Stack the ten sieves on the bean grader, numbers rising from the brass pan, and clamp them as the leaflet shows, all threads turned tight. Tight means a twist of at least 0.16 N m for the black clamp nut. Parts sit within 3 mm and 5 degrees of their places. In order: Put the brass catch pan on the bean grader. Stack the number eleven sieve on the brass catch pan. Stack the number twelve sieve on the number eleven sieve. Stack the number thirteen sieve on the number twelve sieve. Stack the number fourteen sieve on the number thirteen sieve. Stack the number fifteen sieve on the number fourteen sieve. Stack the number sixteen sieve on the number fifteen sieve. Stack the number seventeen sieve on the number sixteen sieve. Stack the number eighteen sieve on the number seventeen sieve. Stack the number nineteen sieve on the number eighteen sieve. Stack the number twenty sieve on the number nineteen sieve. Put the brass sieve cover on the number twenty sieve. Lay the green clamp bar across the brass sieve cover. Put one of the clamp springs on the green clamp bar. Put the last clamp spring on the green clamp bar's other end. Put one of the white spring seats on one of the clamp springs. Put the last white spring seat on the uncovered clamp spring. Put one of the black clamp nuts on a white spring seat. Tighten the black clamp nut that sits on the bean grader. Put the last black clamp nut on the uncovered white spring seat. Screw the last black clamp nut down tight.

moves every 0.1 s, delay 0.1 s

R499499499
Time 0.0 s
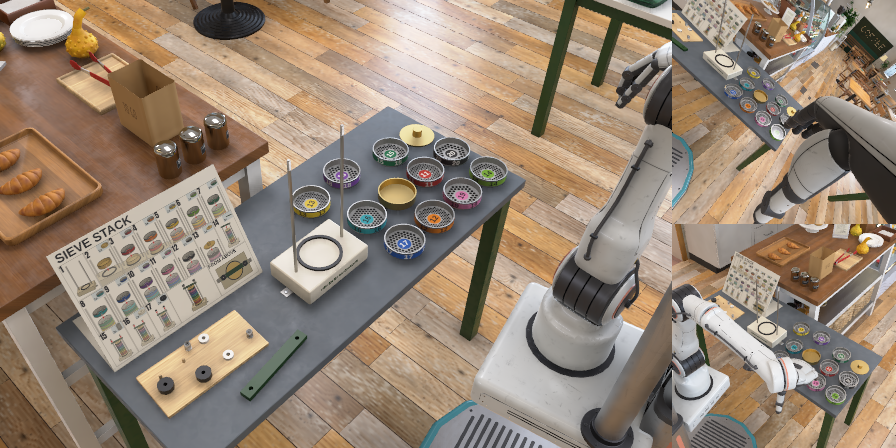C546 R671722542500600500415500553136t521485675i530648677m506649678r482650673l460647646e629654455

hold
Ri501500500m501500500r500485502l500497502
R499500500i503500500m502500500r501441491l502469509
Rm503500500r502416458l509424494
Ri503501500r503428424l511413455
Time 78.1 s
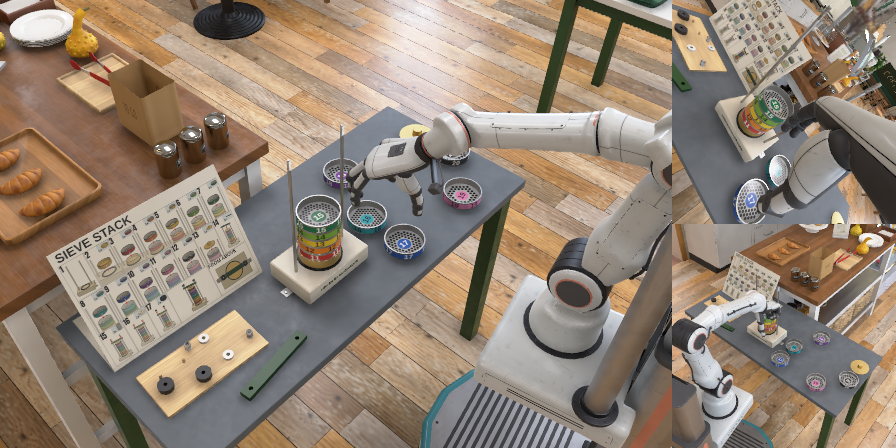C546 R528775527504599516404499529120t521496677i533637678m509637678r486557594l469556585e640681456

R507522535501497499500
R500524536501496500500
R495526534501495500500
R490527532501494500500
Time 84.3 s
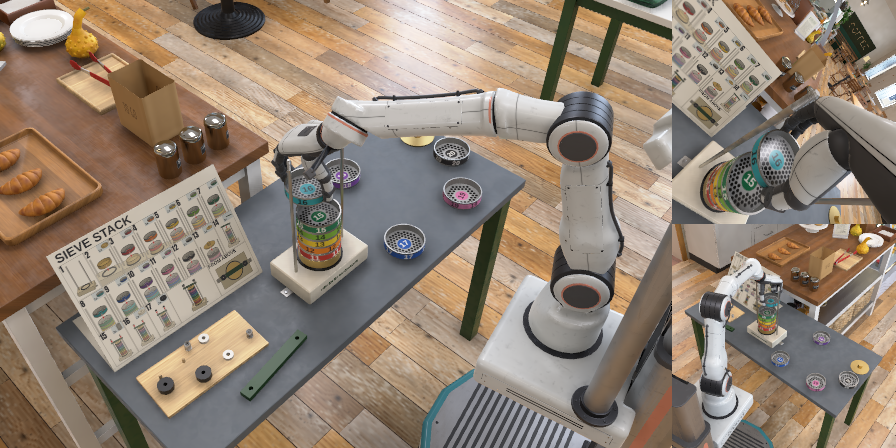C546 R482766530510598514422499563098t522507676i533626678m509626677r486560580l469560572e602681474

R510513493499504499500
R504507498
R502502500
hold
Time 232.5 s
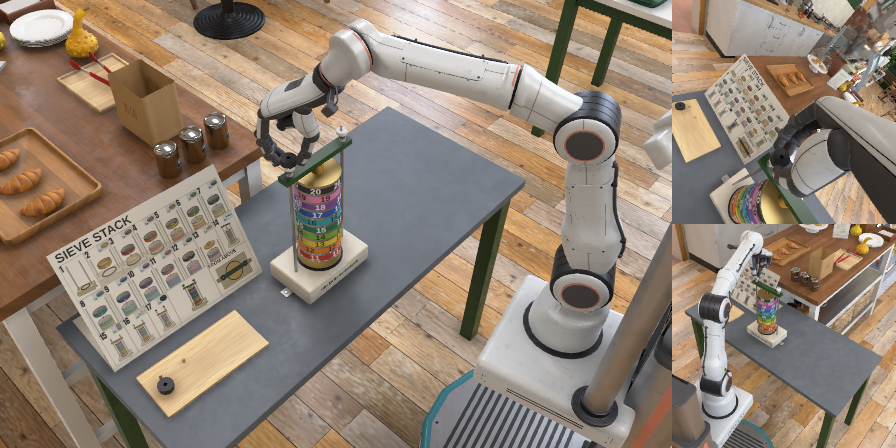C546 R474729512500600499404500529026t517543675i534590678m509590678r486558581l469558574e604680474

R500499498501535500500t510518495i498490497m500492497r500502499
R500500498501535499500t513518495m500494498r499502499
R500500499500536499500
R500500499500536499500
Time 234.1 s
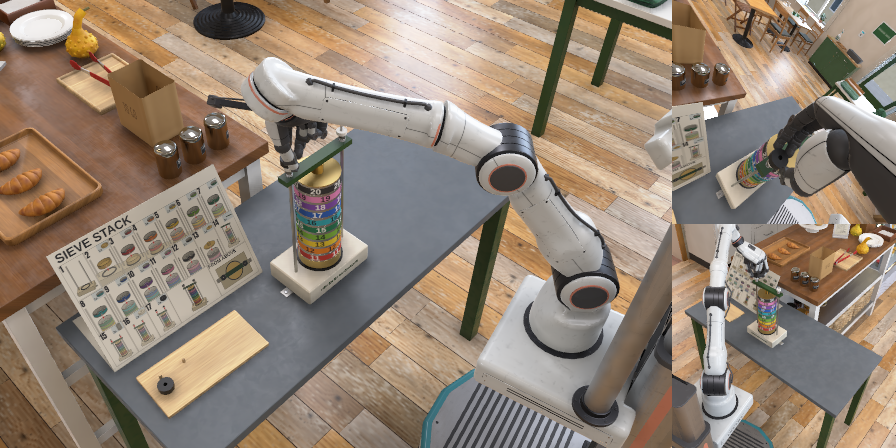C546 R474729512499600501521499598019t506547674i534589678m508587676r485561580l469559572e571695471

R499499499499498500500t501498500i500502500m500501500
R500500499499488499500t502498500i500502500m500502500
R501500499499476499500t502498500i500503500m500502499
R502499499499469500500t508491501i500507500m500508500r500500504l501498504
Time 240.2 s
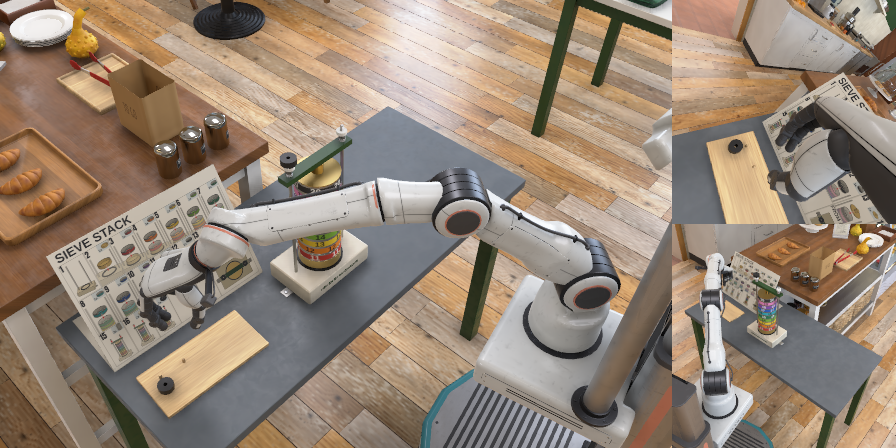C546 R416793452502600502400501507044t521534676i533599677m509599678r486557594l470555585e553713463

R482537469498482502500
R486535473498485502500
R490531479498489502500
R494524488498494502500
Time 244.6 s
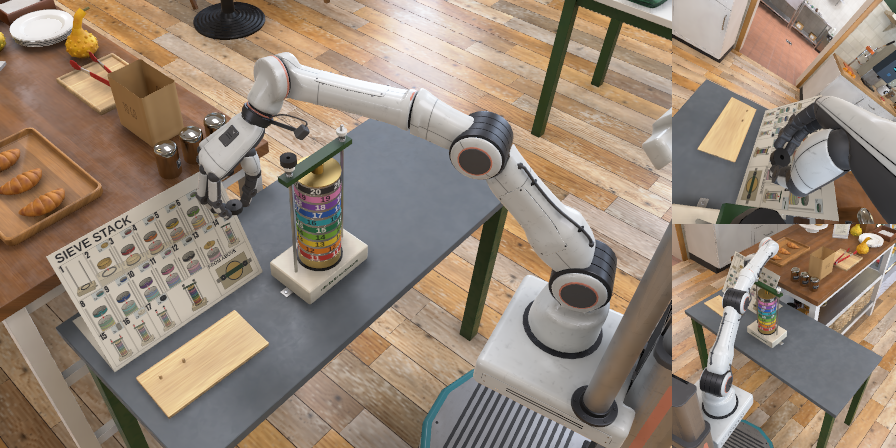C546 R445755508498600500417499444027t521543676i534591678m509590678r485560580l469559572e566703491

R534471534500495498500
R537471532499495498500
R540472530500495498500
R542472529500495499500
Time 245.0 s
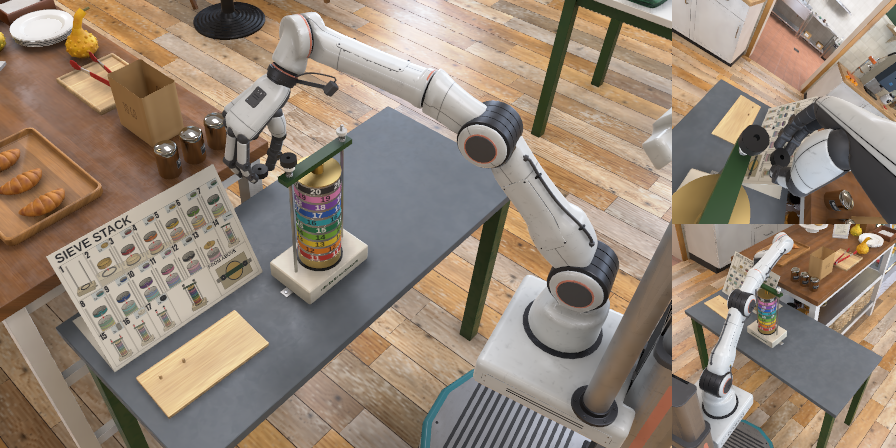C546 R459743522498600500422499437027t521543676i534591678m509590678r485560580l469559572e570701497

R541474526500495499500
R541475526500494498500
R542474526500494498500
R542475526500493498500
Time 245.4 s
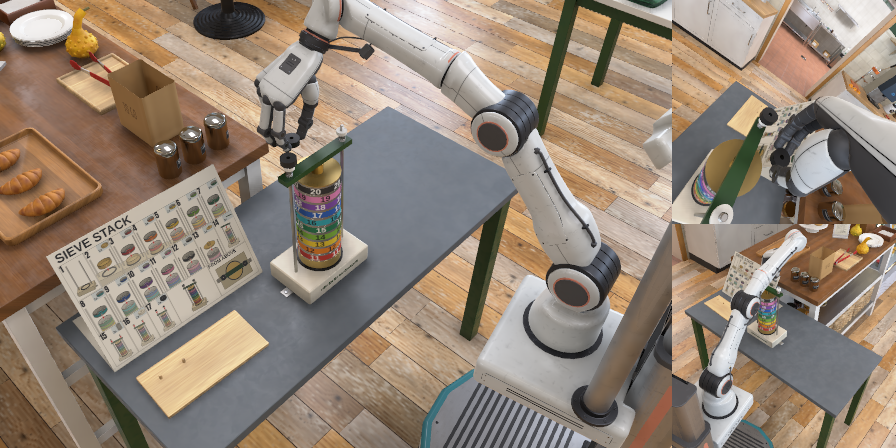C546 R476731534498600501427499431027t521543676i534591678m509590678r485560580l469559572e577698501

R542476524500493498500
R537481520499494497500
R531488513499496497500
R522496506500497498500
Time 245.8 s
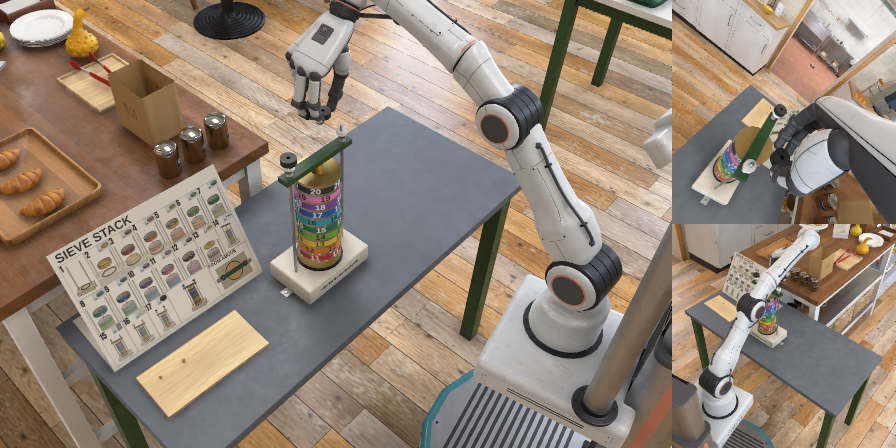C546 R492722544498600500434499425027t521543676i534591678m509590678r485560580l469559572e581700507

R515501500500498498500
R508502498
hold
hold
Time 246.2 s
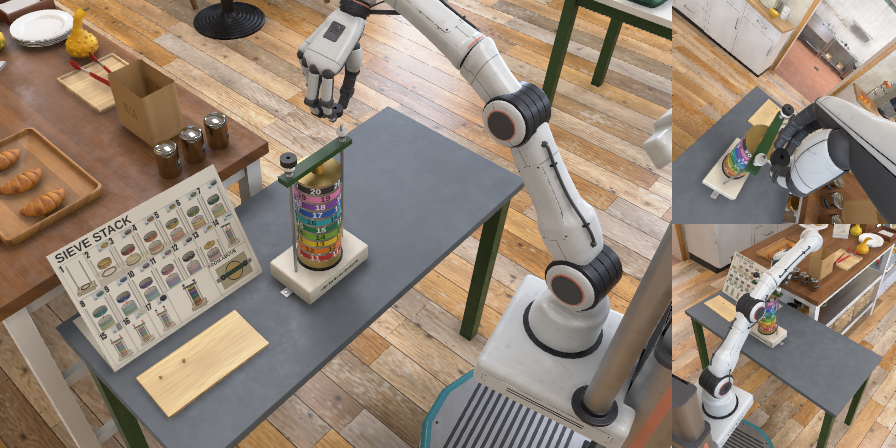C546 R497722545499600500436499423027t521543676i534591678m509590678r485560580l469559572e584698507

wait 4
R501499499
hold
hold
hold
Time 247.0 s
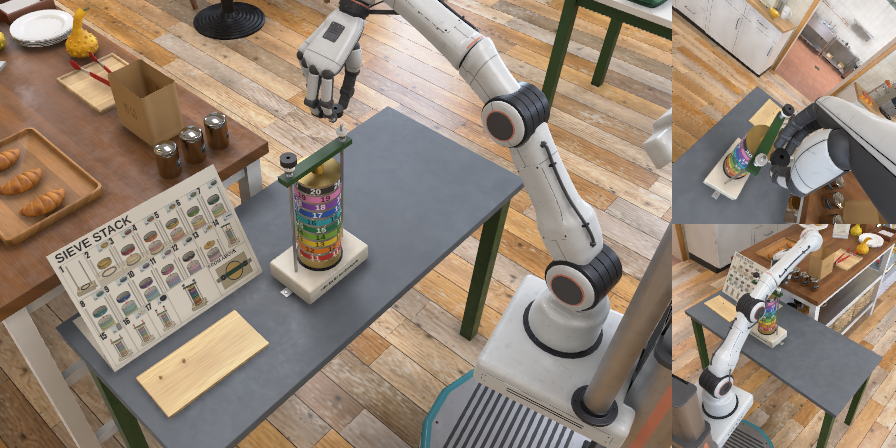C546 R497722545500600500436500423027t521543676i534591678m509590678r485560580l469559572e583698507

R505500496
R509500492
R511500491
R510500493
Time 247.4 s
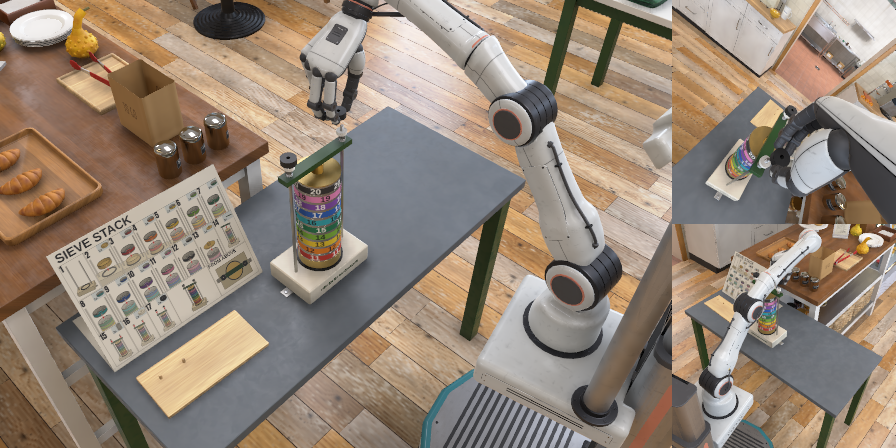C546 R500722543500600500436500423027t521543676i534591678m509590678r485560580l469559572e586695505

R506502496
R502503498
R500504499
R501504500
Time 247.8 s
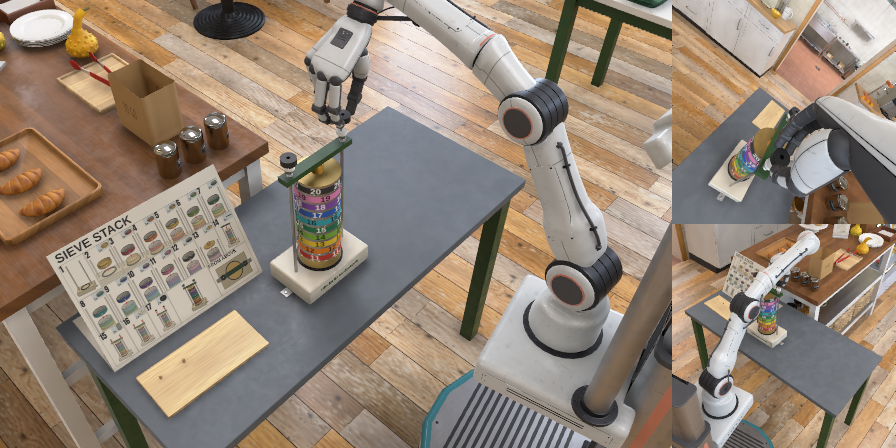C546 R501724541500600500436500423027t521543676i534591678m509590678r485560580l469559572e589692501

R502504500
R502504499
R501504499
R501503500
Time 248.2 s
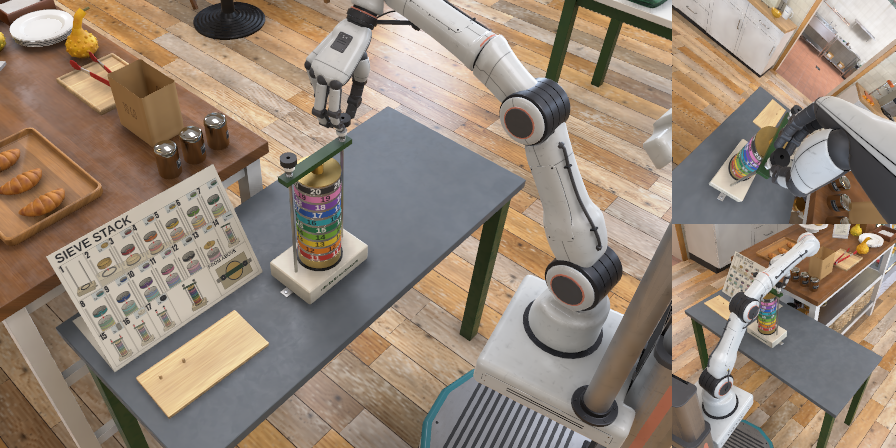C546 R501726541500600500436500423027t521543676i534591678m509590678r485560580l469559572e590692501

R501502500
hold
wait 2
R501500499
R501502499
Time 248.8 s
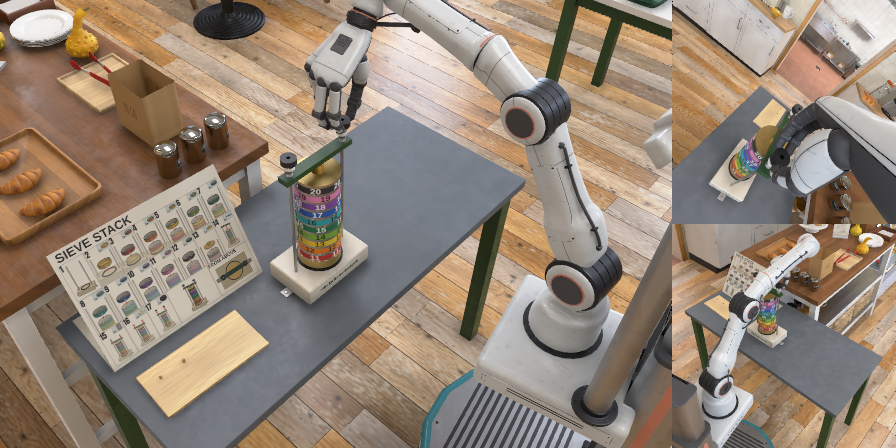C546 R501727542500600500436500423027t521543676i534591678m509590678r485560580l469559572e590691501

R501502500
R501501500500501500500
R502500499500508500500
R502500499500516500500
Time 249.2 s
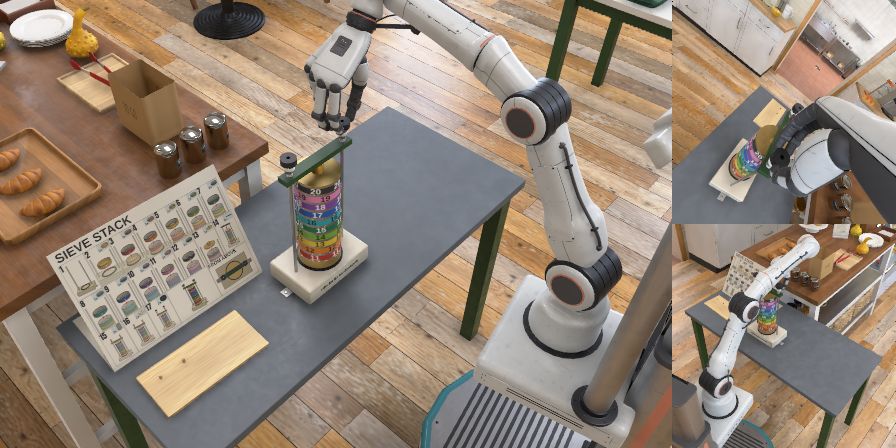C546 R501728542500600500435500424027t521543676i534591678m509590678r485560580l469559572e590691500

R502500499500519500500
R502500500500519501500
R502500500501520501500t503511498r500501499
R502500499501520501500
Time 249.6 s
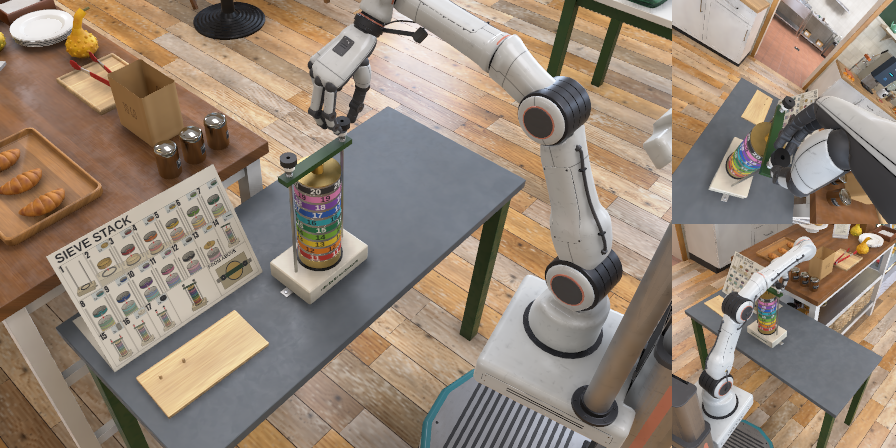C546 R501728541500600499418500442027t520543676i534591678m509590678r485560580l469559572e597686494

R501500499501520500500
R502500499500519500500t502508498i499496499m500495498
R502500499501512501500t501503500i500499500m500498500
R502500500501504501500t500499500i500501500m500501500
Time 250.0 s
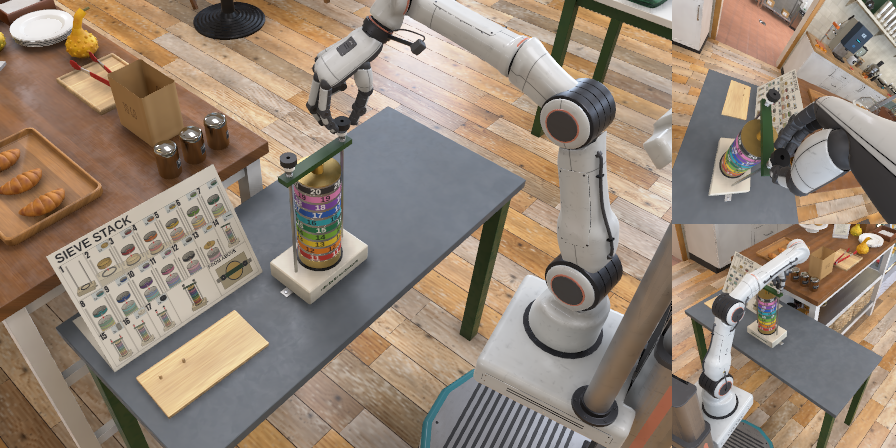C546 R501728541500600499405500469027t520543676i534591678m509591678r486561579l469559572e604682486

Ri500501500m500501500
R501501500t500498500i500502500m500502500
Rt500497500i500502500m500502500
Rt500494500i500506500m500506500r500499502l500499502
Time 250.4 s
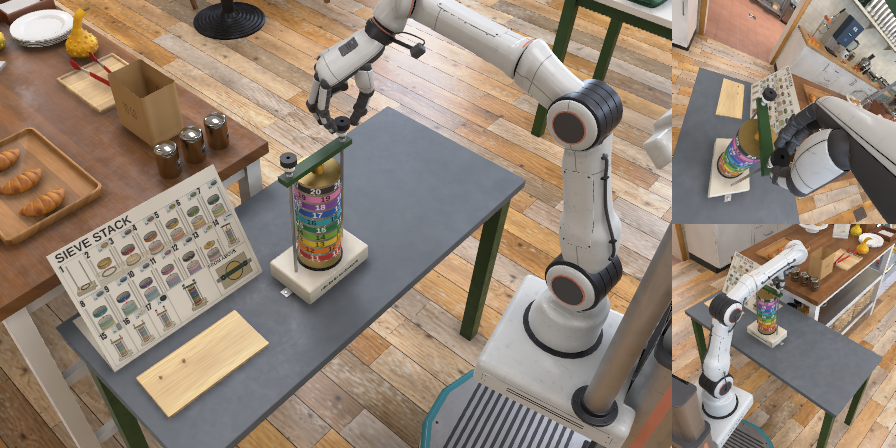C546 R501728541500600500404500472030t520541676i534593678m509593678r486561579l469559572e606682485

Rt501495500i500505500
Ri500503500r500497508l501497507
Rm500501500r500498505l501499505
R501499499500500499500t501499500r500496506l502497505
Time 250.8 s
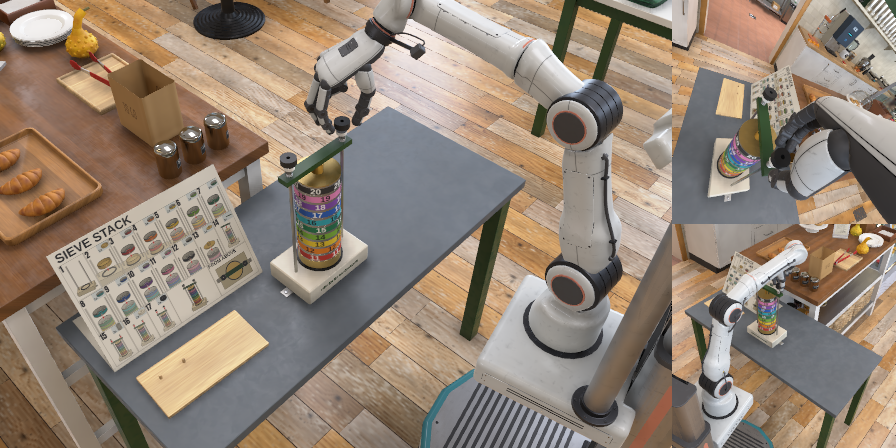C546 R501728541500600500404500472041t520536677i534598678m509598678r486559583l469557575e606682485

R500500499501500495500r500497505l501498504
R498502499503500490500l501498504
R497503499504500487500r500500503
R497503499504500487500r500501502l501501502
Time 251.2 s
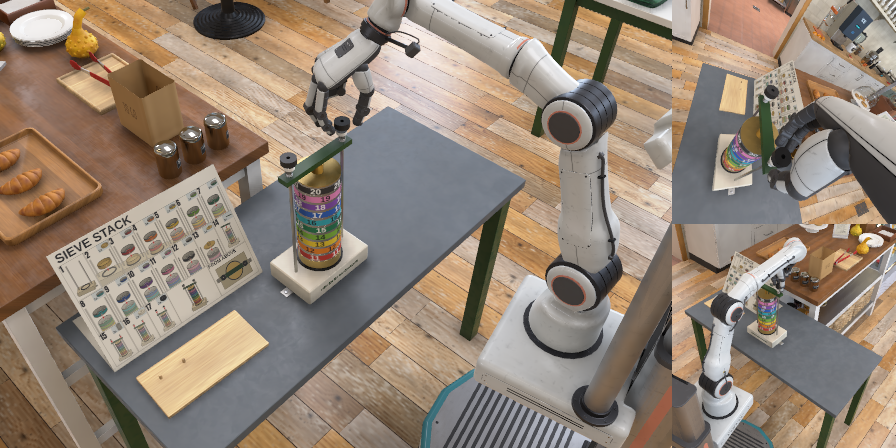C546 R501729541507600502404508472042t521535677i534598678m509598678r486555590l470554582e603683486

R497503499504500487500r500501502
R497502497503500488500r500501502l500501502
R493501489502500492500
R488500481
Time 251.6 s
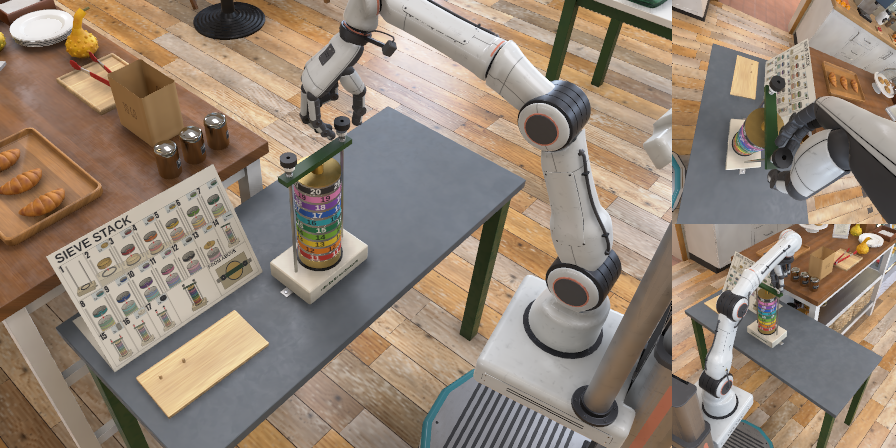C546 R501730541526596508407527473042t521535677i534598678m509598678r486556593l470555584e594686490

R485499481
R483499488
R481500498t499507499
R482499506t497509499
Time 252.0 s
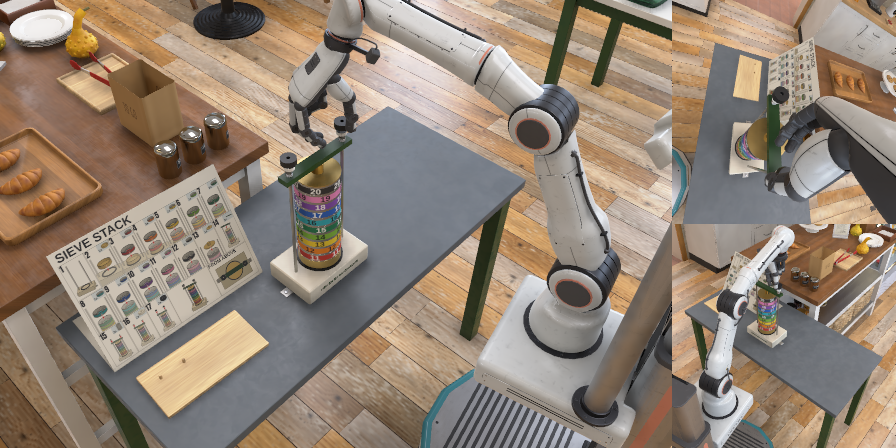C546 R495730534529595508408530474048t524529677i534598678m509598678r486557593l470555585e589688489

R487500515t493509499
R494500521t489507499
R503501525t486501499
R512501521t489494500
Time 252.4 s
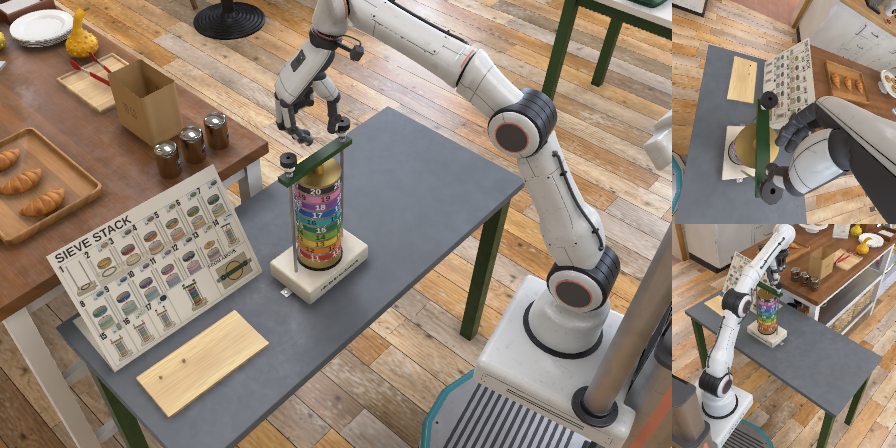C546 R488730537529595508408530474033t526544676i534598678m509598678r486557593l470555585e582693494

R520501513t493489501
R523500504t498486502
R521499494t502487503
R516499486t506490502
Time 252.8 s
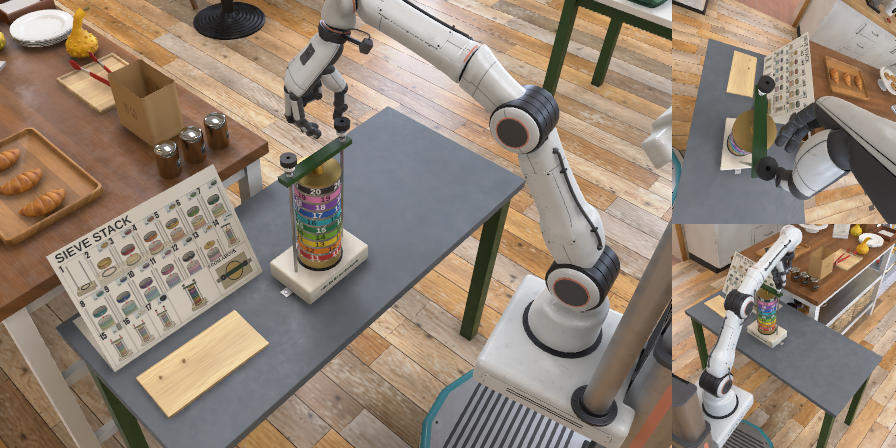C546 R494731544529595509408530473037t512540675i534598678m509598678r486557593l470555585e585691495

R508499481t508494502
R500499480t509499501
R491499484t506502500
R485499489t505506500
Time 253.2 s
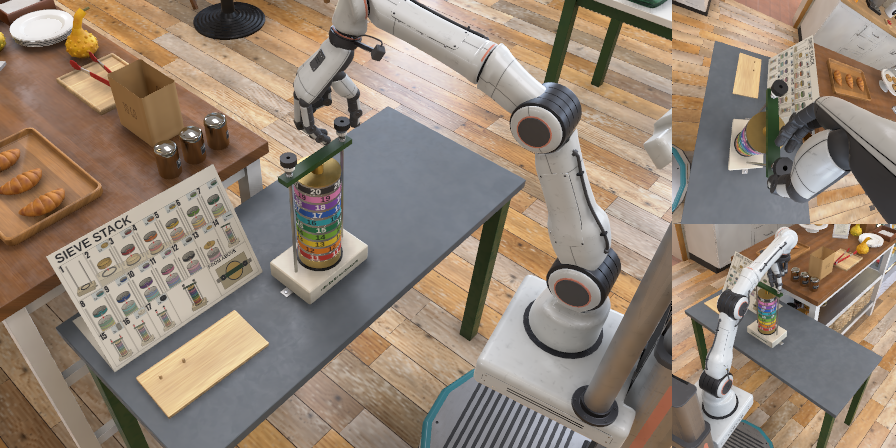C546 R498731537528596509408530474051t519526678i534598678m509598678r486557593l470555585e591687489

R482499497t502509499
R483499506t499510499
R487500514t495511498
R493501520t491508498
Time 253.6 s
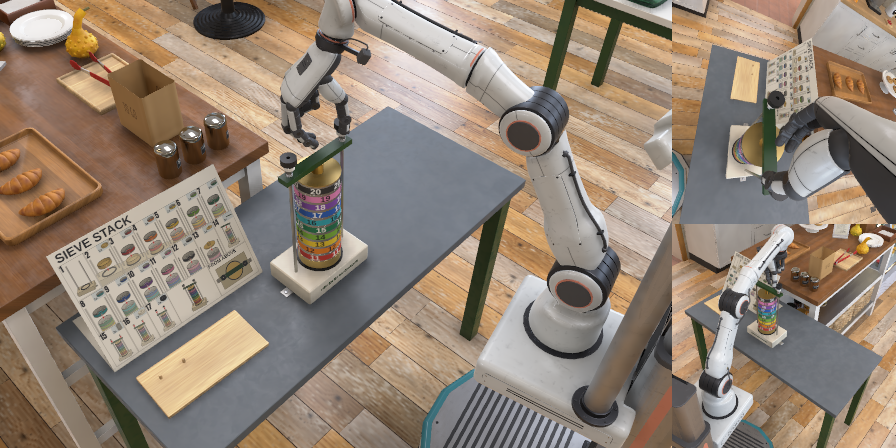C546 R491730534529595508408530474046t531531677i534598678m509598678r486557593l470555585e586690491

R503501524
R512502523t486497500
R520501515t489490502
R525501506t492484504
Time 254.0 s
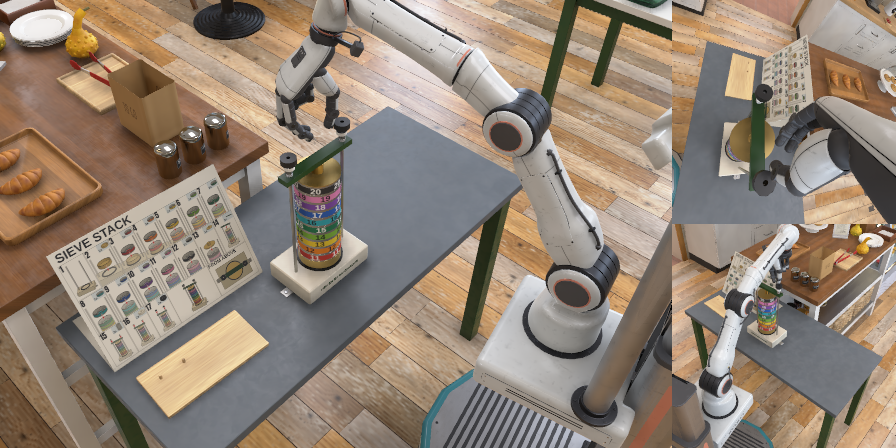C546 R489730542529595508408530474027t523550673i534598678m509598678r486557593l470555585e582693496

R528499496t499481504
R526499490t504485503
R516499492t507491502
R506499498t506501500
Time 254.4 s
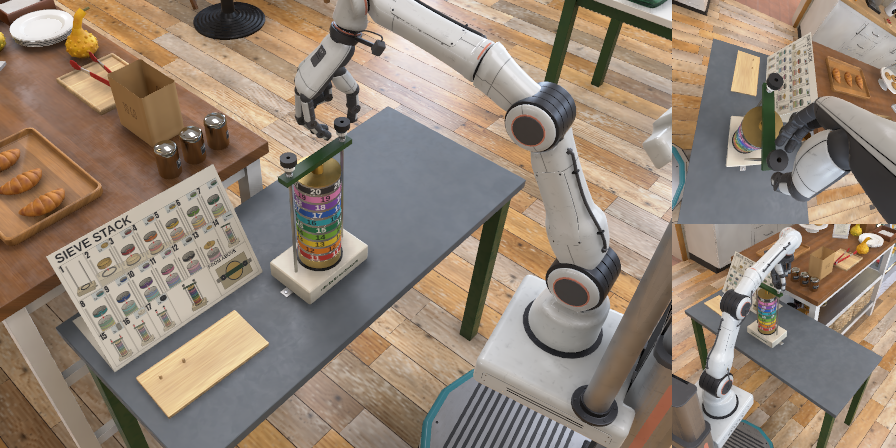C546 R500731542528596508408529473045t515532677i534598678m509598678r486557593l470555585e591687491

Rt505505500
Rt503506499
hold
hold
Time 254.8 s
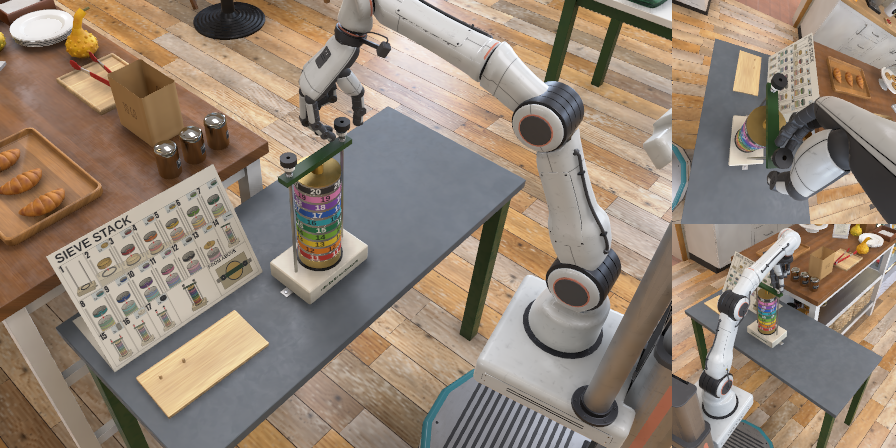C546 R501731541528596508408530473044t521533677i534598678m509598678r486557593l470555585e592687490

hold
hold
R501498500
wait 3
R495500489
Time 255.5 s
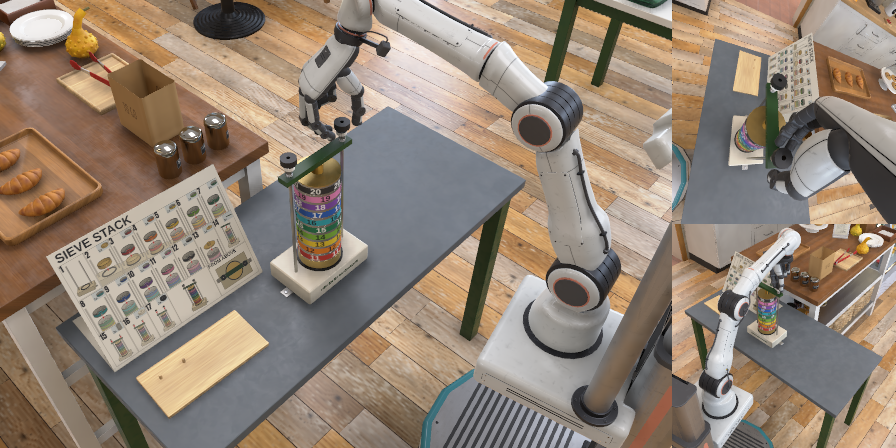C546 R501731541528596508408530473043t521534677i534598678m509598678r486557593l470555585e592687491

R488500480
R484499480
R483499487t500505500
R481499496t499508499
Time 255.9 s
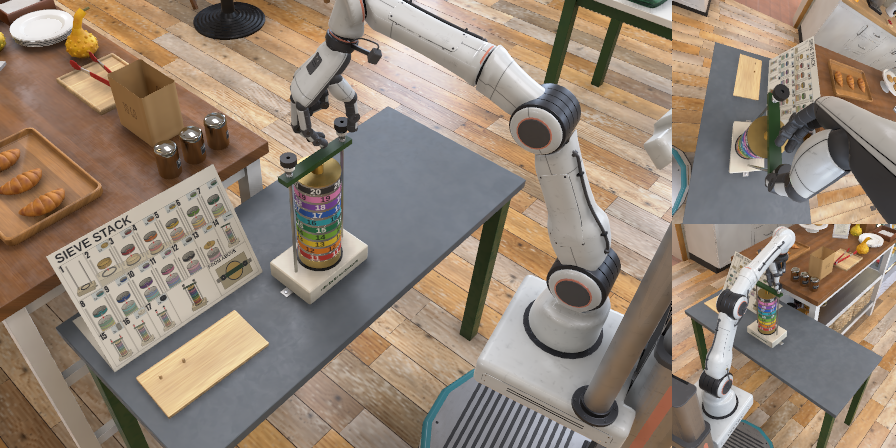C546 R496731535529595508408530474049t524528677i534598678m509598678r486557593l470555585e591687489

R482499506t496510499
R486500515t494509498
R493500521t489507498
R503501524t487501499
